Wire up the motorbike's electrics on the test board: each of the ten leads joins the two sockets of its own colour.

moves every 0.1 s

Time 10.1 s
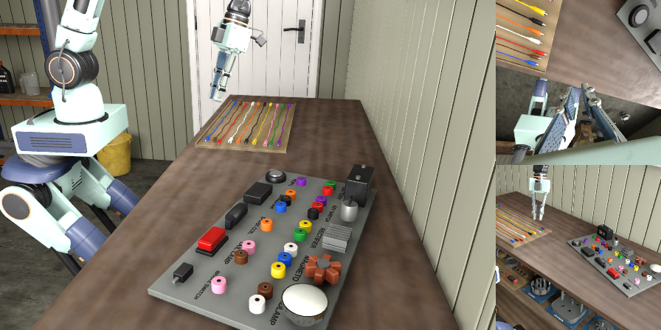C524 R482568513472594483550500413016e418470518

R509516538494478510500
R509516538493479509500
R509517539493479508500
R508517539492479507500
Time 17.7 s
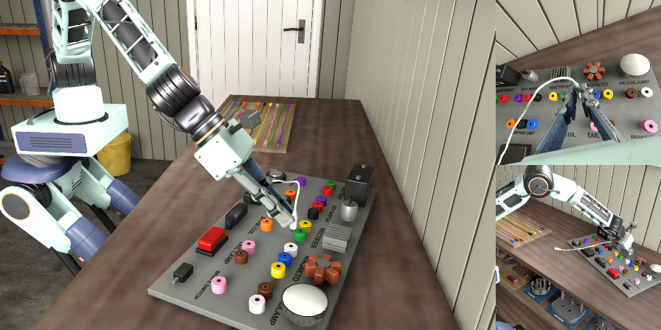C524 R518593396566573484476500403010e418497461

R502509502500501499500
R500505502
hold
hold
hold
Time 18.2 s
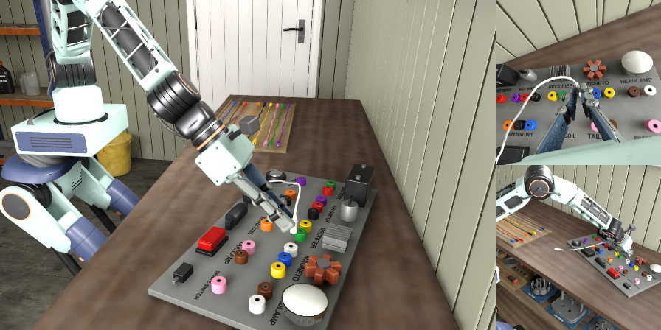C524 R518595396567573483475500403010e418498459

R500503499501500499500
R499507497502500499500
R498510496502500498500
R498511497502500498500
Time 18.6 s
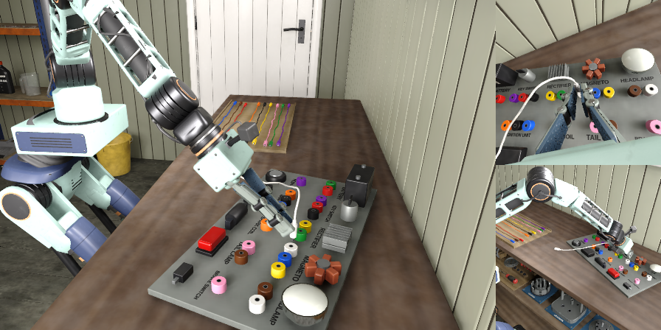C524 R518598395568572485475503403010e417500457

R498512499
R499512501501499501500
R499513502501499502500
R499517503501500503500
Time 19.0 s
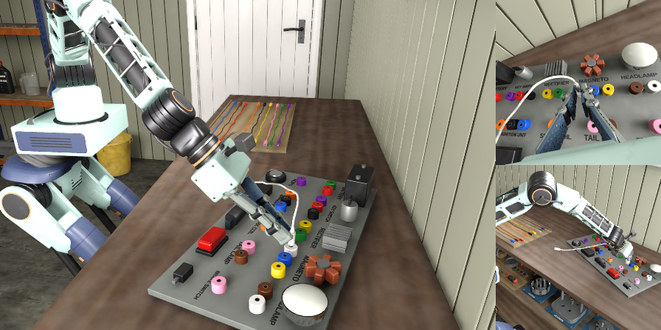C524 R517601395569571486476504403010e416503455

R499519503502500504500
R499520503
R498518504
R498517503
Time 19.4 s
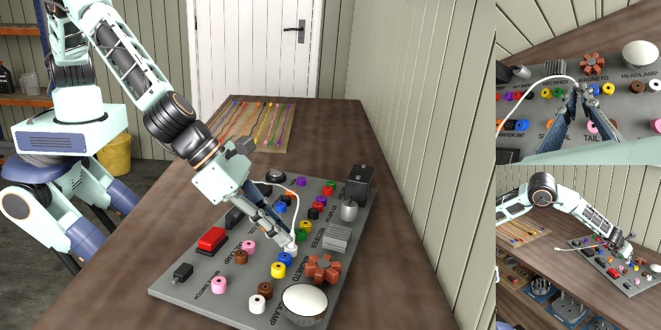C524 R517602395568571486476504403010e416504454

R499513503502499503500
R500508502501499502500
R500503501501500501500
R501498500500500500500
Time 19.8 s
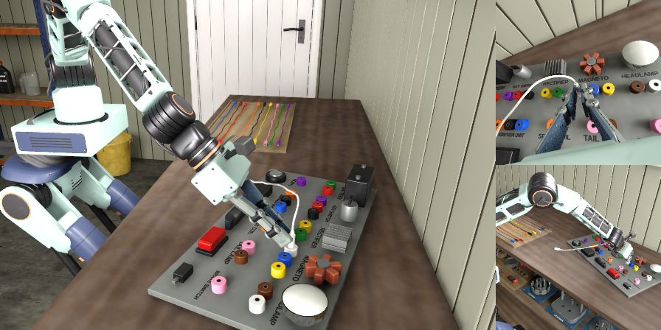C524 R517602395569571486476504403010e416504454

R501497500
hold
hold
R501497500500500500510
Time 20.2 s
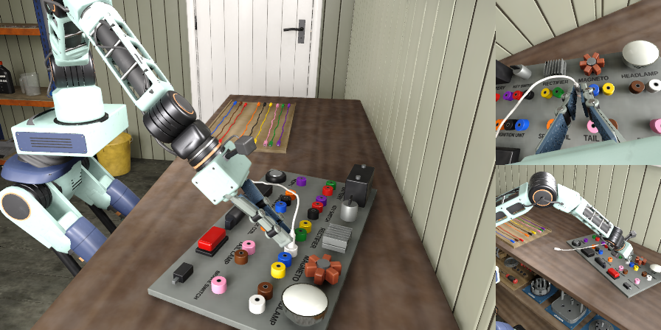C524 R517602395568572486476504403010e416503454

R501497500500500500508
hold
hold
R498499500
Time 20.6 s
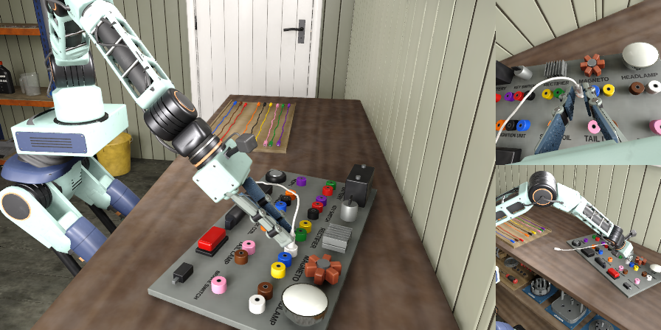C524 R518601395568572486476504403019e416503455

R496494501499501500500
R493485503498502500500
R489476507498503502500
R488468514500505506500
